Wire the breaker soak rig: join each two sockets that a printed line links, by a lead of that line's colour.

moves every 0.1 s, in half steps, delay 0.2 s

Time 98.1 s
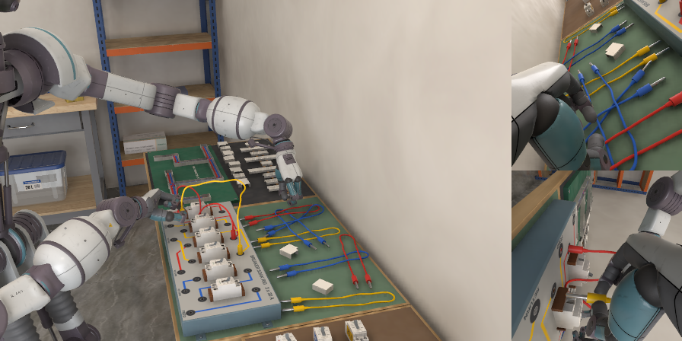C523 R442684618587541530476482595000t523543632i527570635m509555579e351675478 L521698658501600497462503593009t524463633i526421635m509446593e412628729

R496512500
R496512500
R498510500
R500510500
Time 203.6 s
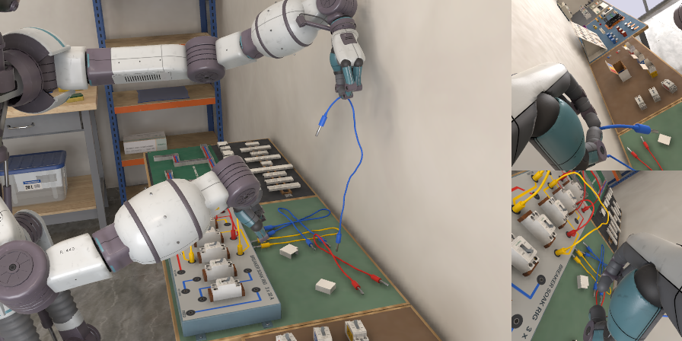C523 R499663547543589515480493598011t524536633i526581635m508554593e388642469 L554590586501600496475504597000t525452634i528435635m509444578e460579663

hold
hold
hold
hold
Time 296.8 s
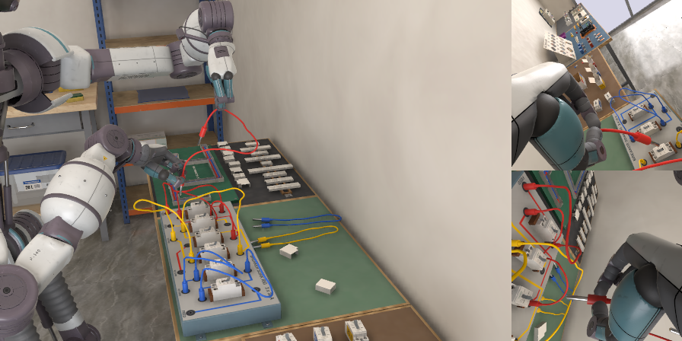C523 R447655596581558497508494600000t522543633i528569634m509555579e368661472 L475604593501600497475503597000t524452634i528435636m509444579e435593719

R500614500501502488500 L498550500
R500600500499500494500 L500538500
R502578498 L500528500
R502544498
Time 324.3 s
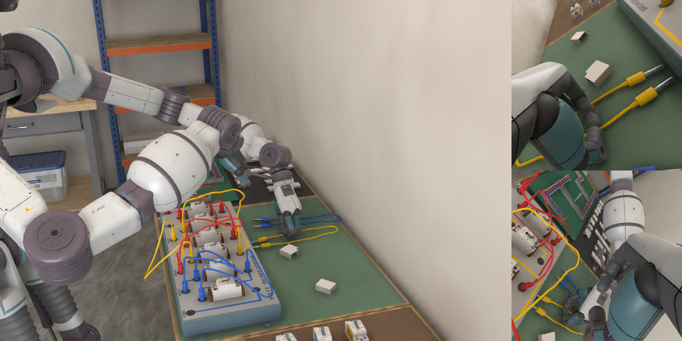C523 R488648591542589516479492597012t524535634i526581635m509554593e403632479 L518711626501600497461504592000t525451634i528435636m509446587e421631717

Lm500500496
Lm500500496
R502502500 Lm500500496
Lm500499497
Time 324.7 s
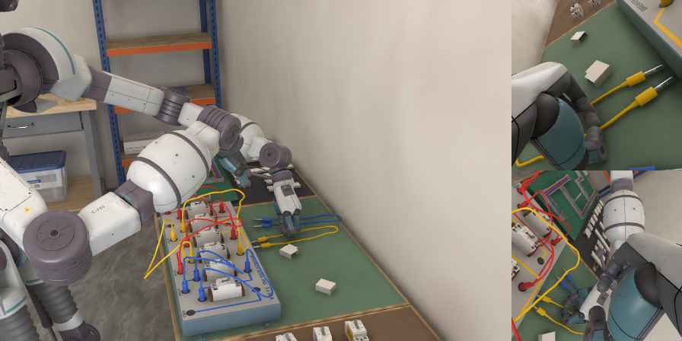C523 R488648591543589516479492597012t524535634i526581635m509554593e403633479 L518711626501600497461504592000t525451634i528435636m509446582e421631717

hold
Lm500499499
hold
L500494500
L500478500
L500454500
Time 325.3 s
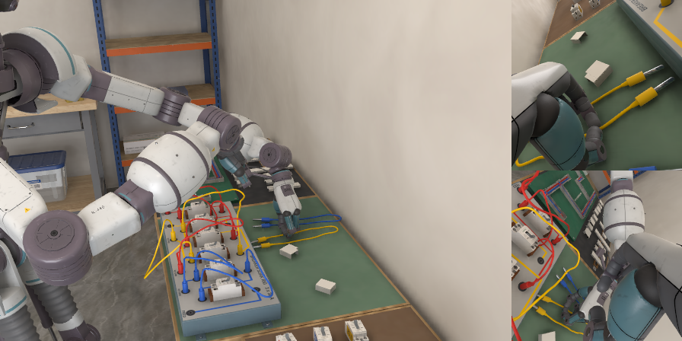C523 R488648591543589516479492597012t524535634i526581635m509554593e403633479 L518711626501600497461504592000t525451634i528435636m509444579e421631717

L498432498
L494416497
L492402497500502500500
L489392495500506500500e506454521
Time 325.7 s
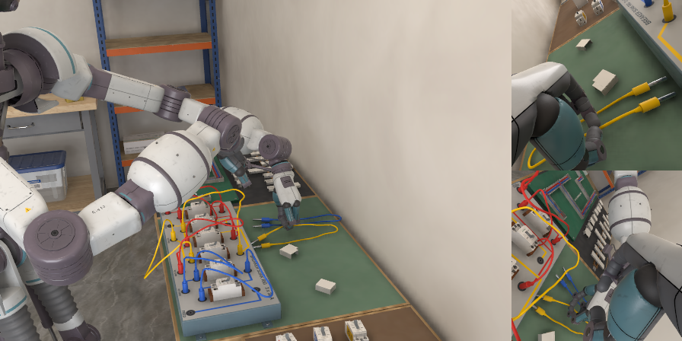C523 R488648591543589516479492597012t524535634i526581635m509554593e403633479 L518700626502600497461504592000t525451634i528435636m509444579e421626721

L485390495500508502500e506452520
L485390493500508502500e507458513
L485390493500508502500e507462509
L485390493500508502500e509464505
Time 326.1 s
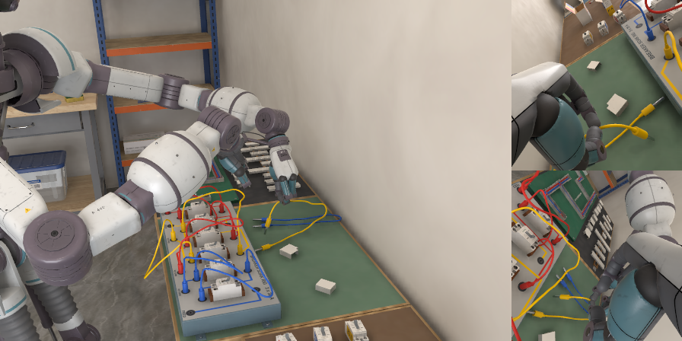C523 R488648591542589516479492597012t524535634i526581635m509554593e403633479 L515677625502600497465504594000t525451634i528435636m509444578e422616726

L487390493500510502500e511464505
L487392493500510502500e512464501
L487396493500508502500e512466499
L487398493498506502500
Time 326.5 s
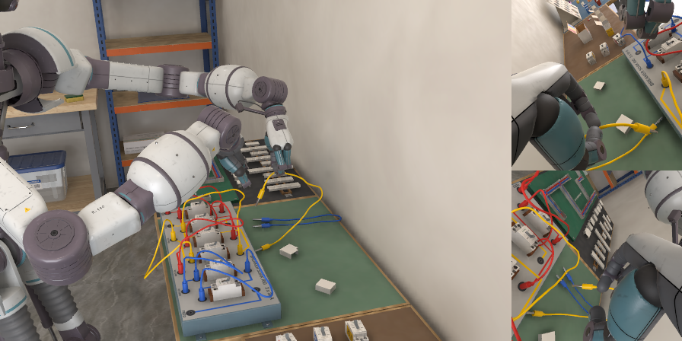C523 R488648591543589516479492597012t524535634i526581635m509554593e403633479 L512652624502600497471503596000t525451634i528435636m509444578e424608727

L487418495500504502500
R509512509 L494436497
R530522523 L498444498
R550538537 L504452502
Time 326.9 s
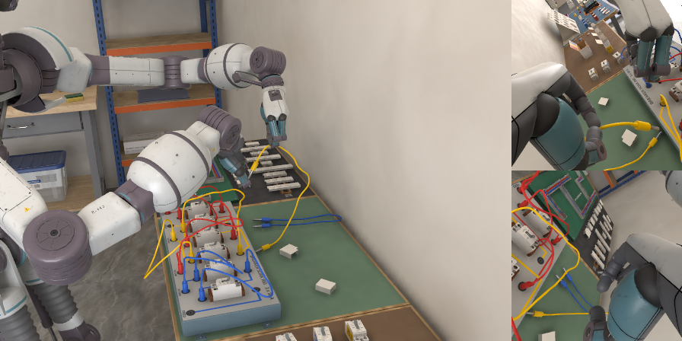C523 R488649591542589516479492597012t524535634i526581635m509554593e403633480 L509633623501600497475503597000t525451634i528435636m509444578e426602726

R561550546 L511454507
R563554552 L519454510
R563552552 L525460514
R563554552 L532468517e515484488
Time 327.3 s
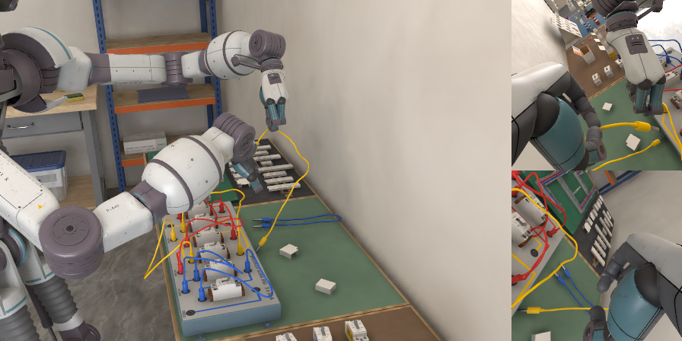C523 R500658600542589516479492597012t524535634i526581635m509554593e410635493 L510621624501600497475503597000t525451634i528435636m509444578e428599725

R561558550 L536476519e515484488
R557564545 L540480520
R548572537 L542482522
R531574525 L540482520
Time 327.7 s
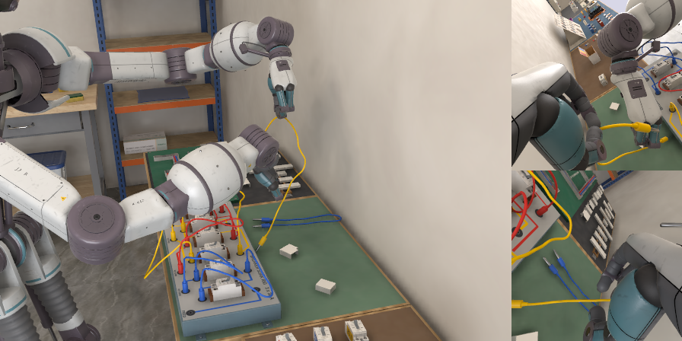C523 R513670611542589516479492597012t524535634i526581635m509554593e416637509 L517615627501600497475503597000t525451634i528435636m509444578e432596722

R511566511 L534486517
R500544502 L523488510
R500520498
L500500500
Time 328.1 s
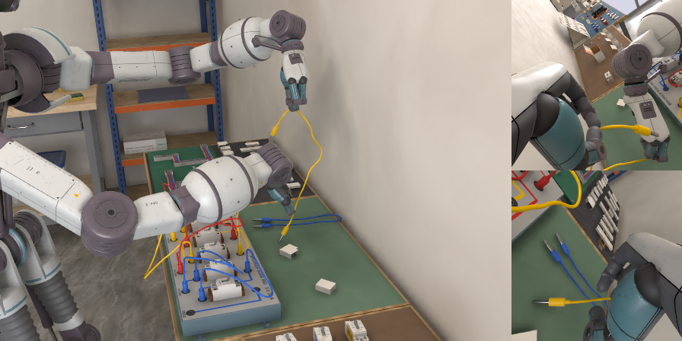C523 R519685615542589516479492598012t524535634i526581635m509554593e415642517 L526612632500600497475503597000t525451634i528435636m509444578e435595718

hold
R498502500 L500502502
hold
hold
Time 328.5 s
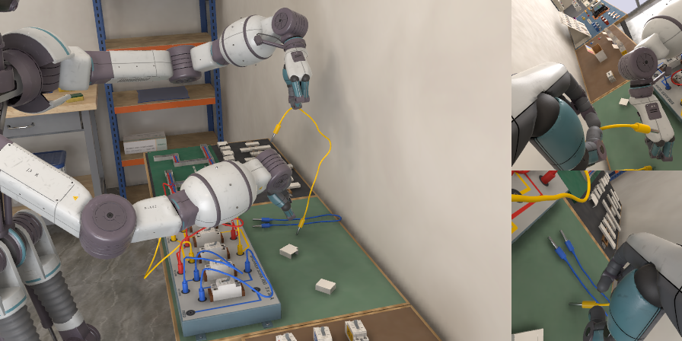C523 R519686615543589516480492598012t524535634i526581635m509554593e415642517 L526611632501600497475503597000t525451634i528435636m509444578e435595718

hold
R498498500
Re504492496
R500500500
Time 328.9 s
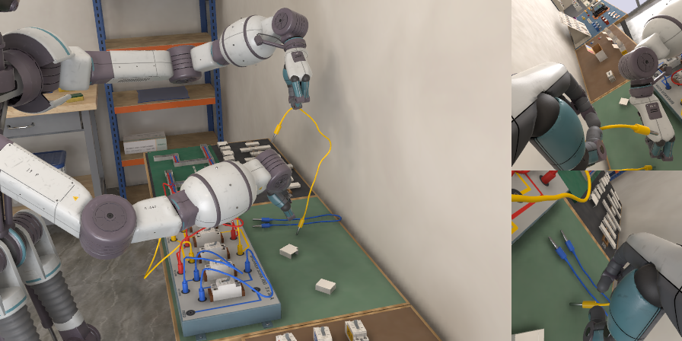C523 R519686615543589516480492598012t524535634i526581635m509554593e415642516 L526611632501600497475503597000t525451634i528435636m509444578e435595718

hold
hold
hold
hold
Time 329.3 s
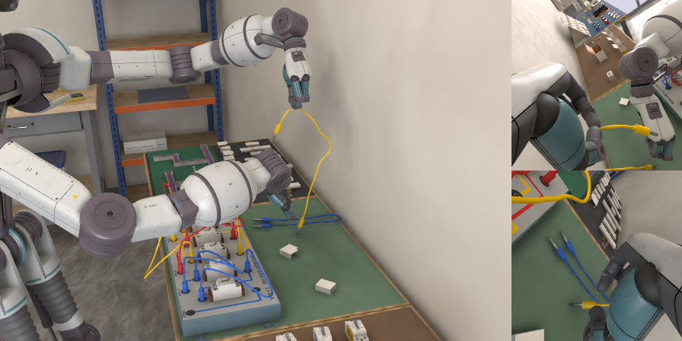C523 R519686615543589516480492598012t524535634i526581635m509554593e415641516 L526611632501600497475503597000t525451634i528435636m509444578e435595718

hold
hold
hold
R507514511499500494500
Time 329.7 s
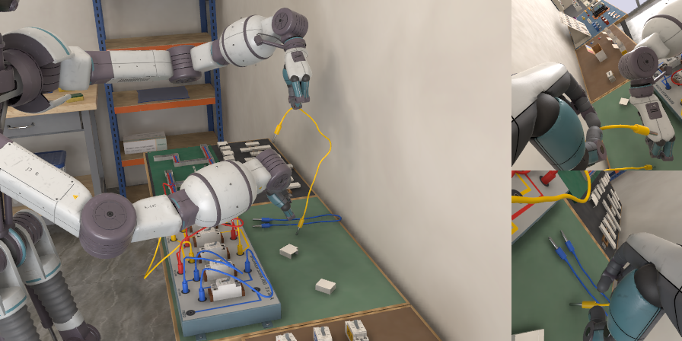C523 R519686615543589516480492598012t524535634i526581635m509554593e415641516 L526611632501600497475503597000t525451634i528435636m509444578e435595718

R515532525499498488500
R518546536500498482500
R522550542502498478500
R528550541502498482500
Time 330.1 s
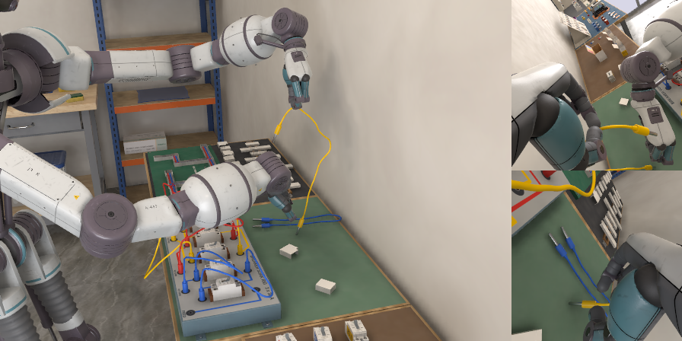C523 R522690618548586516478494597012t524535634i526581635m509554593e415644520 L526611632501600497475503597000t525451634i528435636m509444578e435595718

R534542535501498488500
R533530525e514488543
R527518513500500496500e519476526
R517508504e511482511
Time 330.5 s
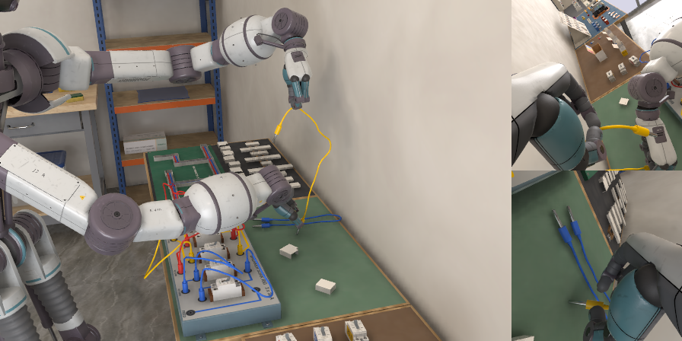C523 R529700626557580518476496597012t524535634i526581635m509554593e416645531 L526611632501600497475503597000t525451634i528435636m509444578e435595718

hold
R498502500
hold
hold
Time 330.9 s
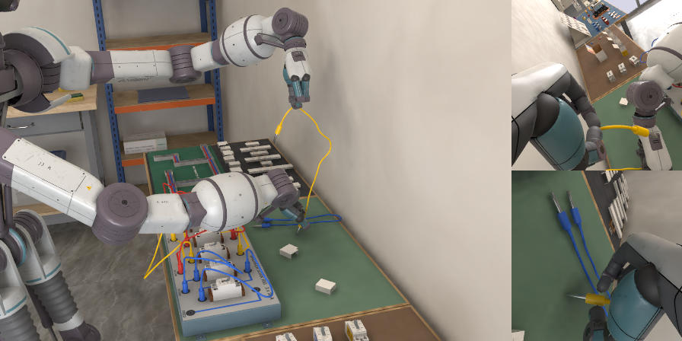C523 R532701627558580517476496597012t524535634i526581635m509554593e417643533 L526611632501600497475503597000t525451634i528435636m509444578e435595718

hold
hold
hold
R502498498i500499500
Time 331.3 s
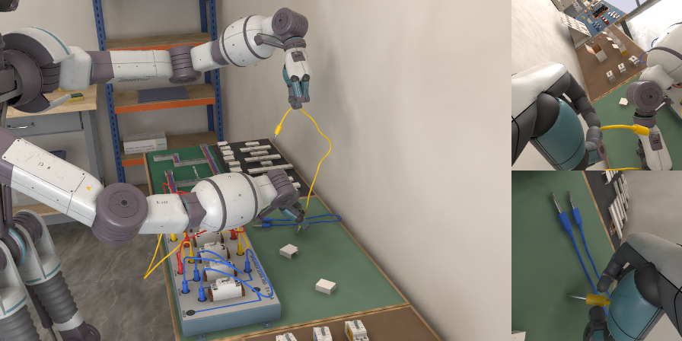C523 R532701627558580517476496597012t524535634i526581635m509554593e417643533 L526611632501600497475503597000t525451634i528435636m509444578e435595718

R504498498t500503500i500496500e506488497
Rt500504500i500495500e506488497
Ri500495500
R500502500t500503500i500495500
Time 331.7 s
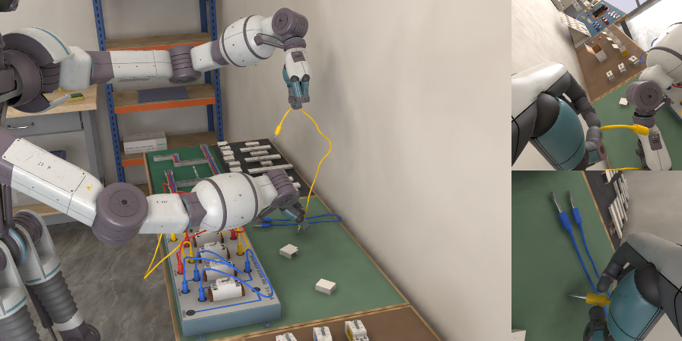C523 R532701627558580517476496597010t524537634i526579635m509554593e418641532 L526611632501600497475503597000t525451634i528435636m509444578e435595718

Ri500495500
Rt500503500i500495500
Rt500504500i500495500
Rt501503498i501496498
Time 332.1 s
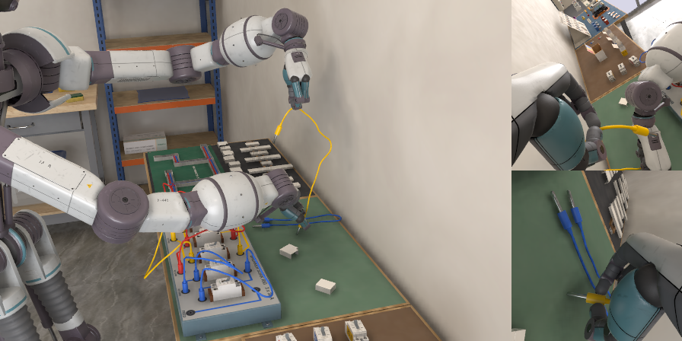C523 R532701627558580517476496597003t524540634i527573636m509554593e418641533 L526611632501600497475503597000t525451634i528435636m509444578e435595718

Rt502511494i502489493m500500497
Rt503519489i504482488m500499496
Rt503523488i504479487
Rm500500496
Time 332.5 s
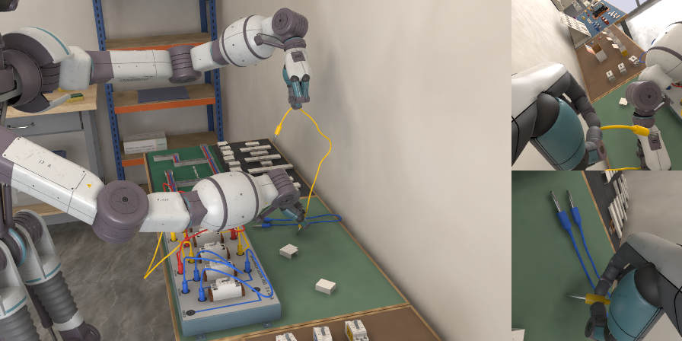C523 R532701627558580517476496597000t524542633i527570635m509554592e418641533 L526611632501600497475503597000t525451634i528435636m509444578e435595718

Ri504480488m500500496
Rm500500496
Rm500500496
hold
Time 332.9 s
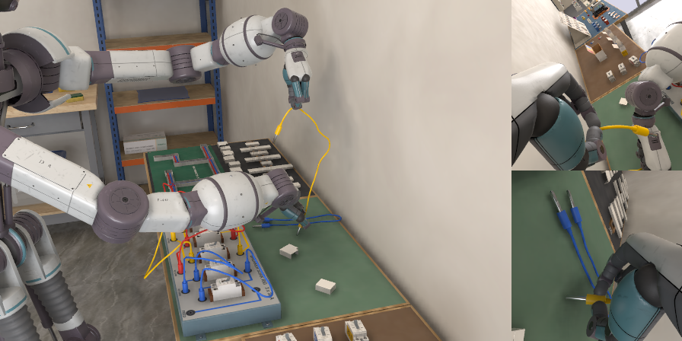C523 R532701627558580517476496597000t523543633i528569634m509554586e418641533 L526611632501600497475503597000t525451634i528435636m509444578e435595718

Rm500500496
R500482500e509486487 L500498500
R500456500m500500497e517466472 L500496500
R504426498e521454466 L500488500
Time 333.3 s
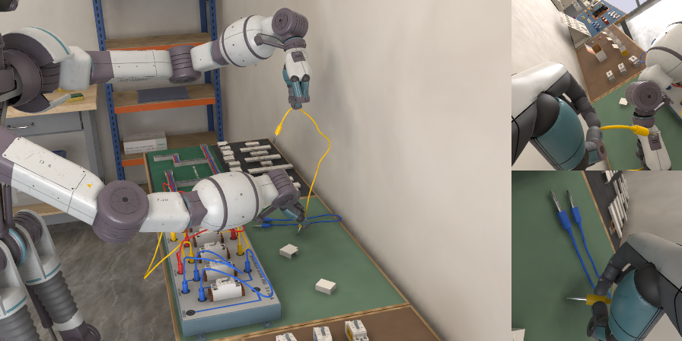C523 R532701627558580517476496597000t522543633i528569634m509554582e419640532 L526611632501600497475503597000t525451634i528435636m509444578e435595718

R502404498m500501498e519452468 L498482500
R500394500e519452468 L496472500
R500390500e519450472 L496456502
R494390501e517450472 L492442501
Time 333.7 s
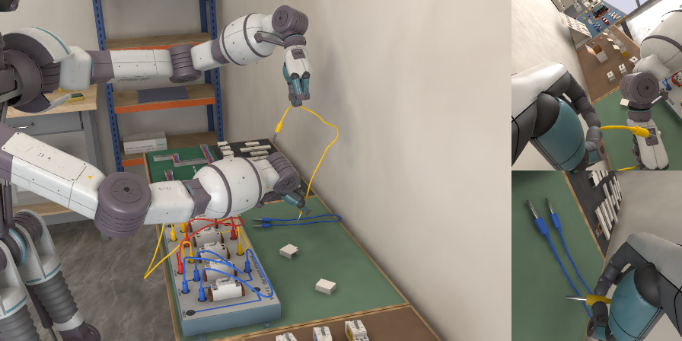C523 R533683627558579517477496597000t522543633i528569634m509554579e423630524 L526608632501600497475503597000t525451634i528435636m509444578e435593718

R488390499e513450469 L488430501
R474394499502500498500e508456461 L482424502
R460400498502498496500e501462452 L474422505
R443408498503496494500e494472444 L466426503
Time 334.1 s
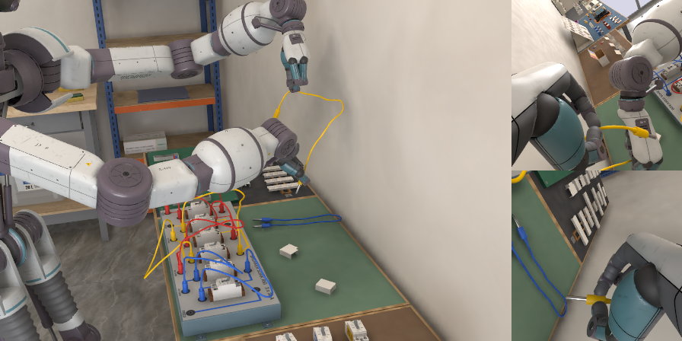C523 R530660627558579517476496597000t522543633i528569634m509555579e426619516 L524595632501600497475503597000t525451634i528435636m509444578e437588717

R432416499505494489500e488482437 L460434504
R419428498507492485500e481494434 L454450507
R411438499509492485500e474510436 L450466507
R403452498508490483500e466528441 L446486507
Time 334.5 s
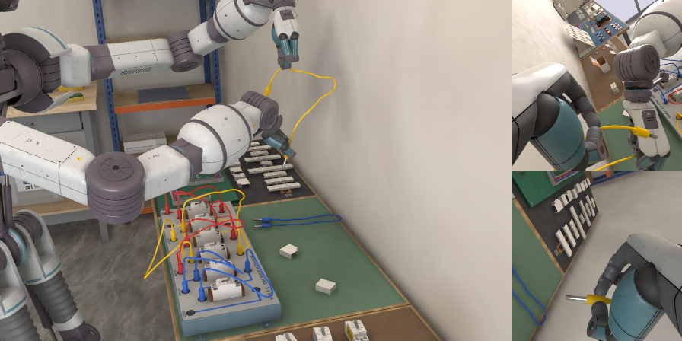C523 R517640627563575521473495596000t522543633i528569634m509555579e424614503 L516580633501600497475503597000t525451634i528435636m509444578e435582719

R397468498508490481500 L444506508
R393488499508490483500 L444528508
R392504501508490483500 L446540507
R401534500509492485500 L452556507
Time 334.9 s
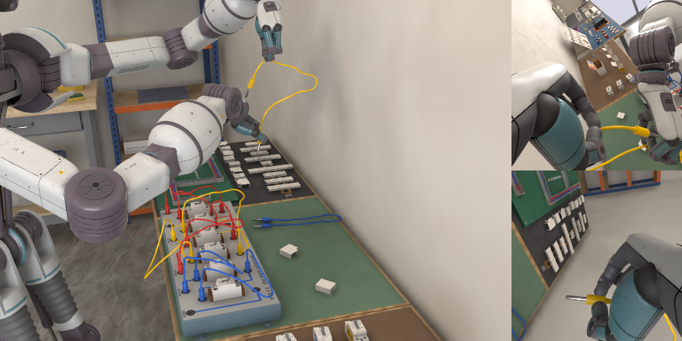C523 R495630627571564530466494594000t522543633i528569634m509555579e416621490 L505579635502600497475503597000t525451634i528435636m509444578e428584727

R420564500507492487500 L460566506
R446590499505494489500 L470574505e457516536
R474604501503496494500 L478580504
R490612501 L486582503
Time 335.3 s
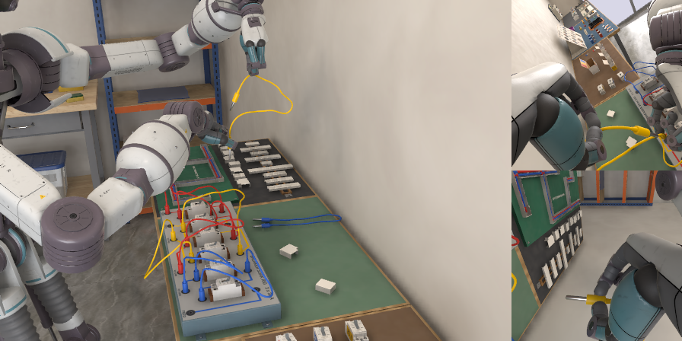C523 R476639627575555537460493591000t522543633i528569634m509555579e404634483 L495591636502600498475503597000t525451634i528435636m509444578e419588736

R498612500 L494578503
R500612500 L498566502
R500610502 L498554500
R500600500 L498540500
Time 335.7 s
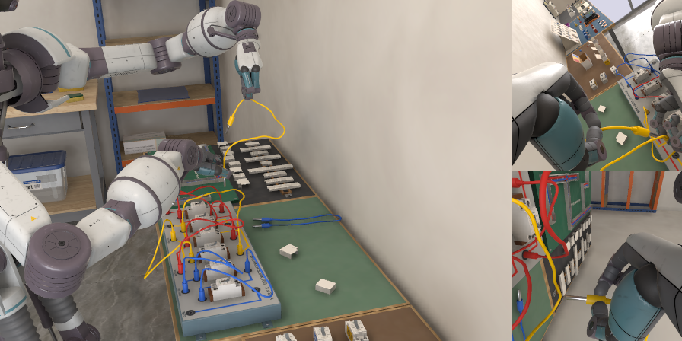C523 R473663628576553538459493591000t522543633i528569634m509555579e397645483 L492608637501600497475503597000t525451634i528435636m509444578e413592740

R498582500 L500528502
R498552500 L500518502
R500522500
hold
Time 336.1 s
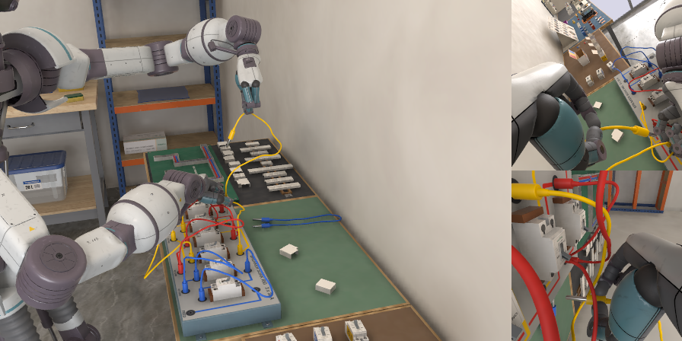C523 R473683628576553538459493591000t522543633i528569634m509555579e394650485 L492616637501600497475503597000t525451634i528435636m509444578e411594741

hold
hold
hold
R500500500
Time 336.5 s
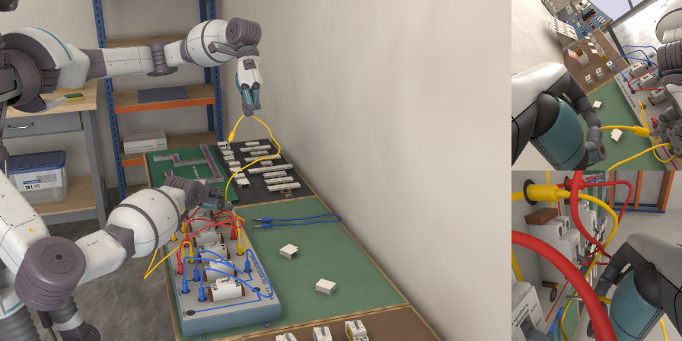C523 R473684627576553538459493591000t522543633i528569634m509555579e394650485 L492617637501600497475503597000t525451634i528435636m509444578e411594741

hold
hold
hold
hold
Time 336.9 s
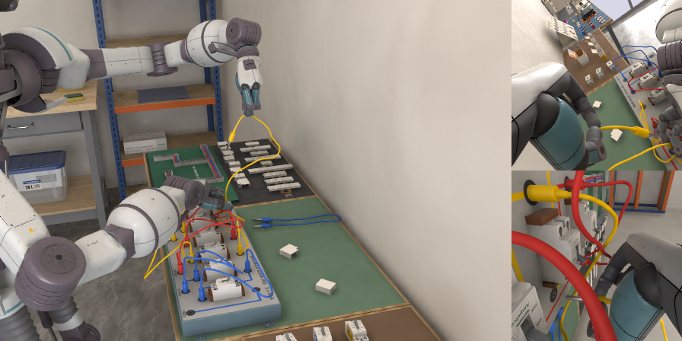C523 R473684627576553538459493591000t522543633i528569634m509555579e394650485 L492617637501600497475503597000t525451634i528435636m509444578e411594741

hold
R500506498508510497500
R502512498516520496500
R500516496518524496500
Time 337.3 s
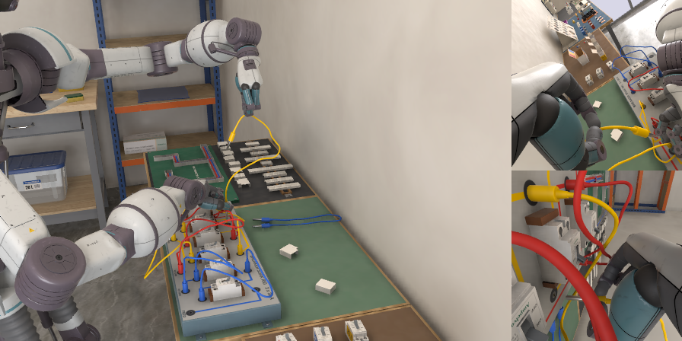C523 R474684627576552538460492591000t522543633i528569634m509555579e391653485 L492617637501600497475503597000t525451634i528435636m509444578e411594741

R501510494516524494500
R501508494510516497500
hold
R502498502502502498500
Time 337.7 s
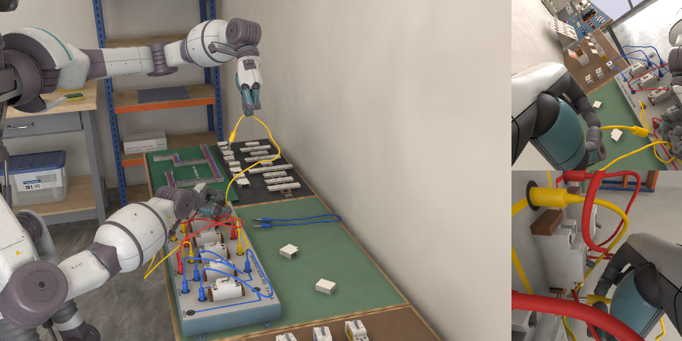C523 R474687626582547531474482595000t522543633i528569634m509555579e376670491 L492617637501600497475503597000t525451634i528435636m509444578e411594741

R500502502
hold
hold
R500502500
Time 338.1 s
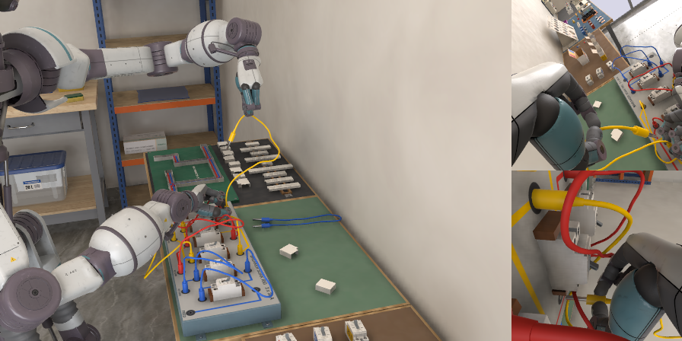C523 R474687626583546531475481595000t522543633i528569634m509555579e375671492 L492617637501600497475503597000t525451634i528435636m509444578e412594741

R500506500
R502510500
R502510500
R500512500
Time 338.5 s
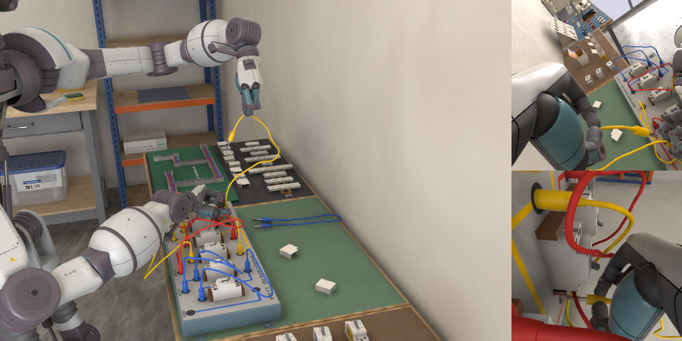C523 R474687626583546531475481595000t522543633i528569634m509555579e375671492 L492617637501600497475503597000t525451634i528435636m509444578e411594741

R500512500
R500512500
R500510500
hold
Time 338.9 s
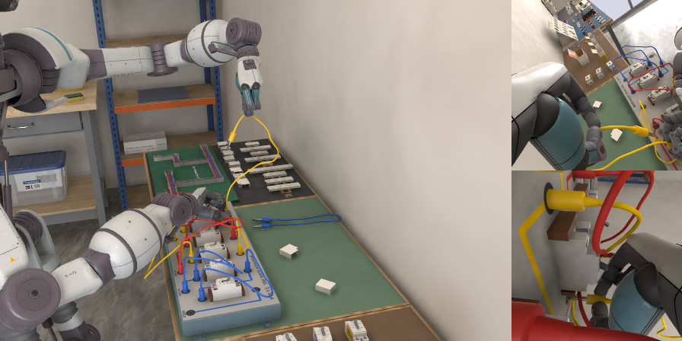C523 R474690626583546531475481595000t523543633i528569634m509555579e374671492 L492617637501600497475503597000t525451634i528435636m509444578e411594741

hold
R500502498
hold
hold
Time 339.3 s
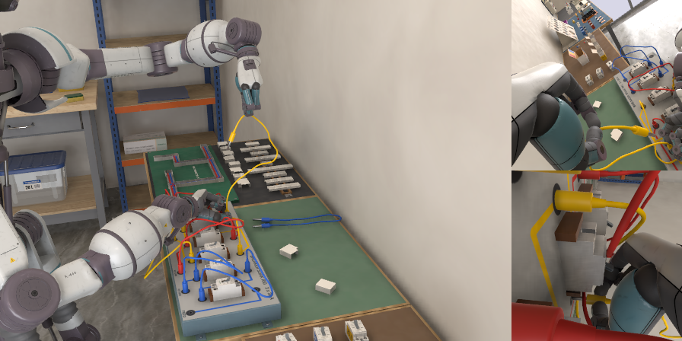C523 R474691626583546531476481595000t523543633i528569634m509555579e374671492 L492617637501600497475503597000t525451634i528435636m509444578e411594741

R502504502498508504500
R502508502497518510500
R500510500496526519500
R502508498496530524500e444564586
